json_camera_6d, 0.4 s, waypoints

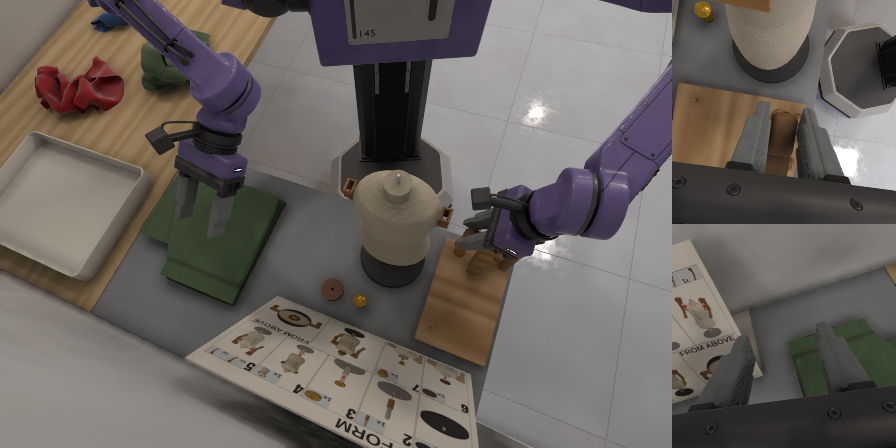R -218 -7 598, -32 87 39, -85 -44 29, 58. L 230 17 634, -31 20 93, 38 -87 31, 27. Base. Camera 1559, -12 -38 -92
{"right": {"position": [-0.218, -0.007, 0.598], "rotation": [-0.422, 0.239, -0.874, -0.849, -0.441, 0.290], "gripper": 0.058}, "left": {"position": [0.230, 0.017, 0.634], "rotation": [-0.871, -0.449, -0.196, 0.379, -0.871, 0.313], "gripper": 0.027}, "base": [0.000, 0.000, 0.000]}

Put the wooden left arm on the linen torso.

{"right": {"position": [-0.218, -0.007, 0.598], "rotation": [-0.422, 0.239, -0.874, -0.849, -0.441, 0.290], "gripper": 0.058}, "left": {"position": [0.228, 0.011, 0.619], "rotation": [-0.871, -0.449, -0.197, 0.379, -0.871, 0.313], "gripper": 0.000}, "base": [0.000, 0.000, 0.000]}
